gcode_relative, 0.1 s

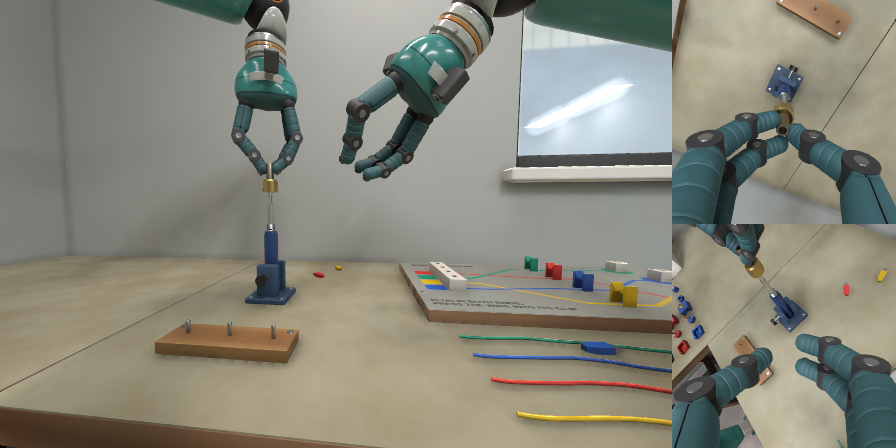R 515 19 184, 19 65 -74, 75 -58 -32, 19, tips 0 -19 146, 12 18 147, -12 17 146. L 564 159 189, 0 -1 -100, -40 92 -1, 0, tips 0 10 145, 12 -11 146, -12 -3 145. Base. Camera 188 11 122, 99 12 -6, 12 -99 0

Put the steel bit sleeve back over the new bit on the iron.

T1 G91 G1 X0.0 Y0.0 Z0.0 A0.0 B0.0 C0.0 S19.4
T2 G91 G1 X0.1 Y0.0 Z-2.2
